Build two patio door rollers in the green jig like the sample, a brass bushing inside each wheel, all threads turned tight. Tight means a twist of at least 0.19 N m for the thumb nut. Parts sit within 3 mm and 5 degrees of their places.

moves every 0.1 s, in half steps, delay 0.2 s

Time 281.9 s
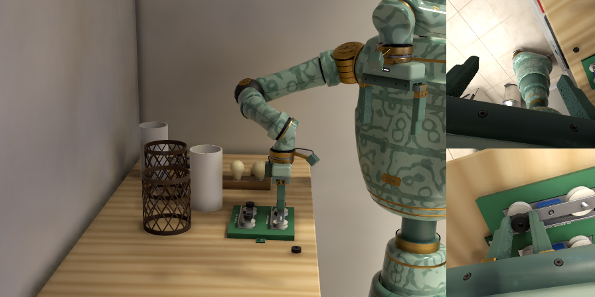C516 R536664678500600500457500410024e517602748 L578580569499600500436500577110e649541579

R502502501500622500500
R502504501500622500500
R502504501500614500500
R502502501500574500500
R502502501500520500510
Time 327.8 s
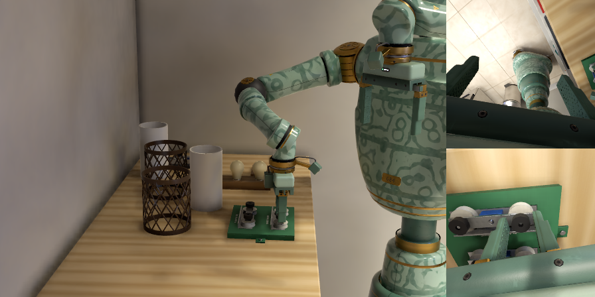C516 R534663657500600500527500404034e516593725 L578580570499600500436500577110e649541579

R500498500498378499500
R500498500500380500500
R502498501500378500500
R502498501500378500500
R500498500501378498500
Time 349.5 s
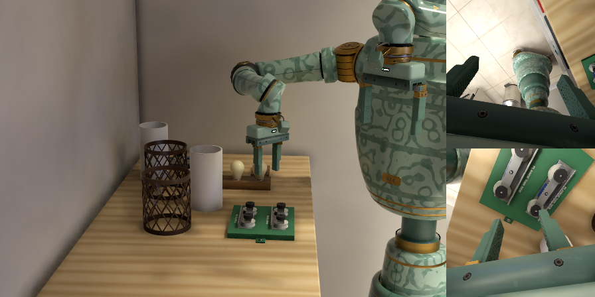C516 R525636679500600499421500439050e513586750 L578580570499600500436500577110e649541579

hold
hold
hold
hold
hold
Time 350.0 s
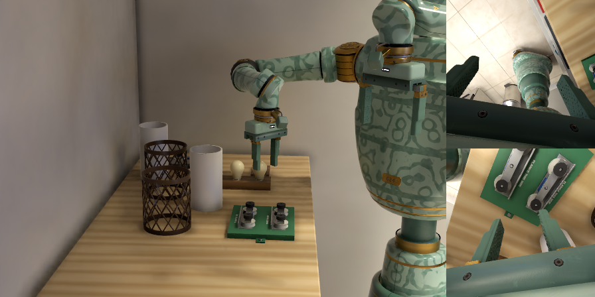C516 R525636679500600500421500439050e513586750 L578580570499600500436500577110e649541579

hold
hold
hold
hold
hold
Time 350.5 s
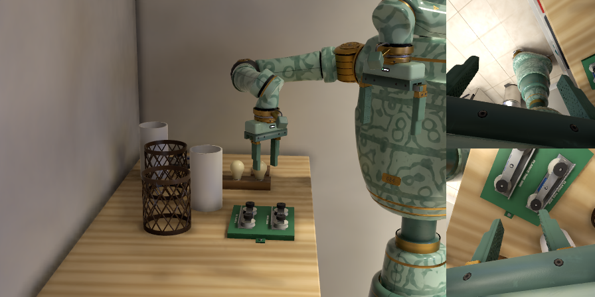C516 R525636679500600500421500439050e513586750 L578580570499600500436500577110e649541579

done
